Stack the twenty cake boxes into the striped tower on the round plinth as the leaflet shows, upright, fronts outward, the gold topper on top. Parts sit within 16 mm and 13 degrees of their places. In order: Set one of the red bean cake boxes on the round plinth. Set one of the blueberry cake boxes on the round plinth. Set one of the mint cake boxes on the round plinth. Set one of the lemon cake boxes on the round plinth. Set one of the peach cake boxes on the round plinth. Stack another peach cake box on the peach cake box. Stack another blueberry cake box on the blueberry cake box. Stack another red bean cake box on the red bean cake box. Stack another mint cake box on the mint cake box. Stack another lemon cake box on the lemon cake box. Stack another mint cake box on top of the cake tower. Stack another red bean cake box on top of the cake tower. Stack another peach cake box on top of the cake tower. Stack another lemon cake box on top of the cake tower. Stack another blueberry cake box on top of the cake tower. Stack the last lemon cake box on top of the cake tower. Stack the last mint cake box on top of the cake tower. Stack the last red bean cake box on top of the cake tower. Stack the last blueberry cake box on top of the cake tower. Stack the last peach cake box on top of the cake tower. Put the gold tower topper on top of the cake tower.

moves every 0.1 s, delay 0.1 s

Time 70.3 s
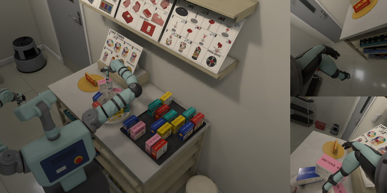C544 R431791603464592485460499592081t512470591i518608591m503609592e491751523 L288814557498600502500502400060t512497605i517424605m504425605e281760460

hold
B497500495
B491499484
B484499469
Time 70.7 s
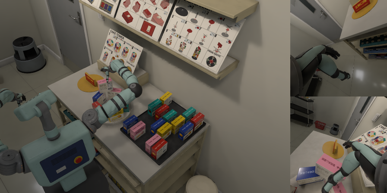C544 R433791603464592485461500592081t513469589i518610590m503611591e494751520 L290814558498600502498502400060t512497605i517424605m504425605e283760461

B478499455
B472499445
B467499437
B464500431
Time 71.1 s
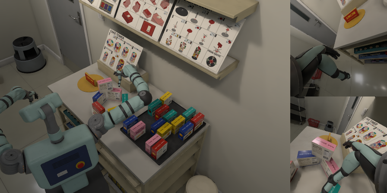C544 R465791587462592491475499597081t513469589i518610590m503611591e515751493 L317814564498600503484502401060t512497605i517424605m504425605e296760470

B464500428
B464499430
B467499435
B471499442
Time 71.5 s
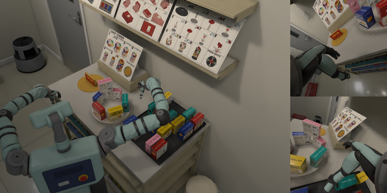C544 R506791556461592499496499600081t513469589i518610590m503611591e535751455 L356814565499600503463502407060t512497605i517424605m504425605e316760478

B476499453
B483500467
B490500482
B496499491
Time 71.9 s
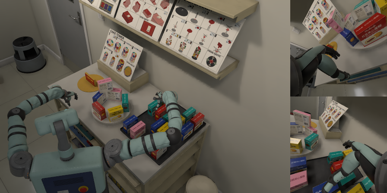C544 R527791533461592504509499600081t513469589i518610590m503611591e541751435 L380813561499600503452502412060t512497605i517424605m504425605e327761480

B496496488
B491492475
B485487461
B481484449
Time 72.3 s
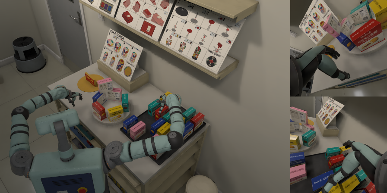C544 R533791528462592505513500599081t513469589i518610590m503611591e545751427 L388815562500600502448502415060t512497605i517424605m504425605e332760482

B477481439
B474479432
B473479429
B474479429
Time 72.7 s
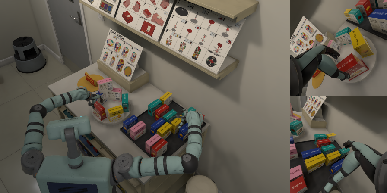C544 R569791489463592514533499594081t513469589i518610590m503611591e559751384 L434814552500600503431502427060t512497605i517424605m504425605e365760487

B475479431
B477481438
B480484447
B484487458
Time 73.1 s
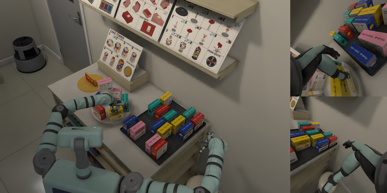C544 R592791451466592520550499587081t513469589i518610590m503611591e563751355 L470814538500600503419502441060t512497605i517424605m504425605e387760486

B489491471
B495496486
hold
hold
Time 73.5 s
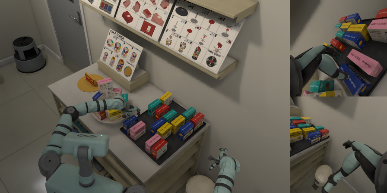C544 R601791429468592523558499582081t513469589i518610590m503611591e564751337 L488814527501600503414502449060t512497605i517424605m504425605e400760484

hold
hold
hold
hold
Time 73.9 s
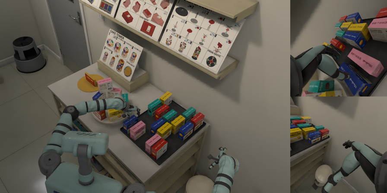C544 R601791430468592523557499582081t513469589i518610590m503611591e563751337 L487814528501600503414502449060t512497605i517424605m504425605e400760484

hold
hold
hold
R492500504500500499500t500501501i500499501m500499501 L498499499500496500500
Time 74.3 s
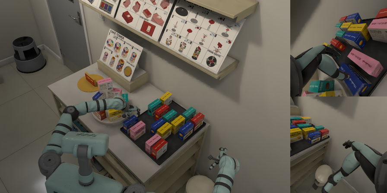C544 R600791430468592523557499582081t513469589i518610590m503611591e563751337 L487814528501600503414502448060t512497605i517424605m504425605e400760484

R484503509499501498500t500503504 L497499500499490499500
R473507518497502497500t500505504i500497502m500498501 L496499501498481498500
R461510527496502495500t500501502i500499502m500498502 L495500502497473498500
R453512533496503494500t500502502i500499501m500499501 L495501503497467497500
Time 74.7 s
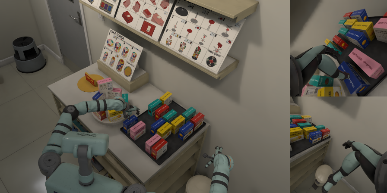C544 R594793435471593521559500581081t512472592i518608591m503610592e564750338 L487814528502600501424502435060t512497605i517424605m504425605e401757483

R450514535495503494500t500508505i499494503m500496502 L495501502497464497500
R449515536495503494500t500501501i500498501m500499501 L494501502498464496500
R449514537495503494500t500505503i500494504m500497502 L494501502499464496500e522489491
R449515536495504494500t500496497i500501500m500499501 L494500502499463496500
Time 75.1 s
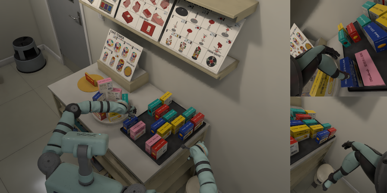C544 R571801452482597514563500578081t512476595i518605593m503607594e569750356 L485816530508600499473502404060t512497605i517424605m504425605e409750480

R450515536495504494500t500501501i500499501m500498501e505501563 L494500502499463496500
R450514536495503494500t500509505i500495503m500495502e498498568 L494501502500464496500
R450513535495503494500t500498499i500501500m500500501 L494501502501465496500
R455512531496503495500i500502499m500501500 L495501501501468496500
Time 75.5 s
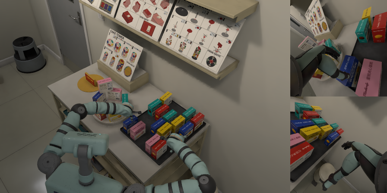C544 R552808466491599508566500575081t512477596i518603595m503605595e569750376 L483816531514599504521501402060t512497605i517424605m504425605e416749477

R462511526496503496500 L496500500502473497500
R469508521497502496500 L497500499502478498500
R475506516498501497500 L497499498501483499500
R483504510 L497499498501489499500
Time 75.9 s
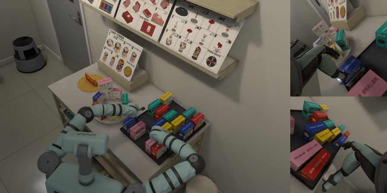C544 R535813478498600502569500572081t513474594i518605594m503605595e562750400 L482817533516598512559500420060t512497605i517424605m504425605e425752474

R490501505499500499500 L498499499501493499500
R495499502
hold
hold
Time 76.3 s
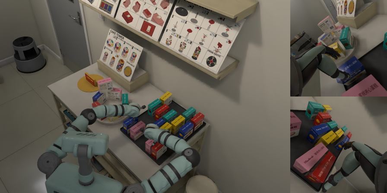C544 R530815481500600500569500572081t513474594i518605594m503606595e559751407 L481817533515598515569500427060t512497605i517424605m504425605e428754472

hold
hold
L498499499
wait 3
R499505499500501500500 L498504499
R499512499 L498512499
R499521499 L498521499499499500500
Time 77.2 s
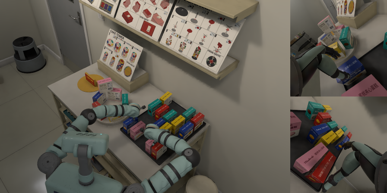C544 R530817481500600500570500572081t513473594i518605594m503606595e559752408 L481819533515598515569500427060t512497605i517424605m504425605e428755473

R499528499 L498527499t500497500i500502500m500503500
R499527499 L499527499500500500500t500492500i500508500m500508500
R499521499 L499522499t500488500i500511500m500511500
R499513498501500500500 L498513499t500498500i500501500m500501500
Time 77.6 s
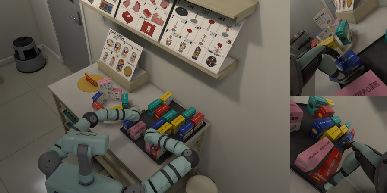C544 R530828481500600499570500571081t513473594i518605594m503606595e559759410 L481831533515598514569500428051t513493605i517429605m504429605e430763473

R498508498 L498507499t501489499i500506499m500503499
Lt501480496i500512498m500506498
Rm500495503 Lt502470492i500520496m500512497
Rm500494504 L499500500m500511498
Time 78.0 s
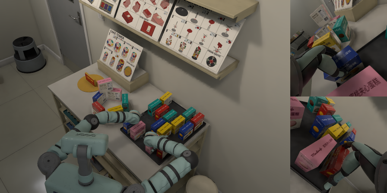C544 R530831481501600502570498571081t513473594i518606593m503610592e559760410 L481834532515598514569500428041t513486604i518433605m504432605e431765473

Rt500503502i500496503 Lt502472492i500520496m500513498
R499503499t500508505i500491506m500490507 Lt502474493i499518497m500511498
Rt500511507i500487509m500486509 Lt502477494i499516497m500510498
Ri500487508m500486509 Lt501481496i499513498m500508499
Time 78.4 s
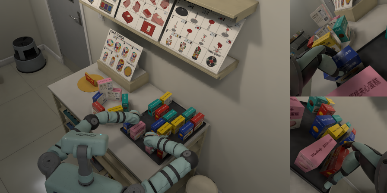C544 R530831481502600502570497571081t512476595i518605594m503609593e559760410 L481834532515598514569500428039t513486604i518434605m504434605e431765473

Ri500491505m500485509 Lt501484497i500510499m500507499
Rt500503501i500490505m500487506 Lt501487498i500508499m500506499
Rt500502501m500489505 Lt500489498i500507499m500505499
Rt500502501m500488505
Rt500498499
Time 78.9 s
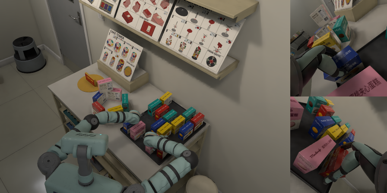C544 R531830481503600503570496571081t512486601i517600599m503607597e559760410 L481834533515598514569500428041t513487604i518434605m503434605e431765473

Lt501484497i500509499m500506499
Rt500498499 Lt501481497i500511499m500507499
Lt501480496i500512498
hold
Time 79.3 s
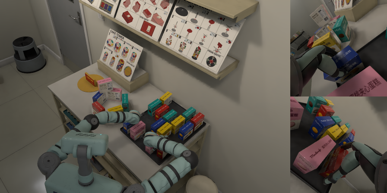C544 R531830481503600503570496571081t512484600i517600599m503607597e559760410 L481834533515598514569500428040t513487604i518434605m503434605e431765473

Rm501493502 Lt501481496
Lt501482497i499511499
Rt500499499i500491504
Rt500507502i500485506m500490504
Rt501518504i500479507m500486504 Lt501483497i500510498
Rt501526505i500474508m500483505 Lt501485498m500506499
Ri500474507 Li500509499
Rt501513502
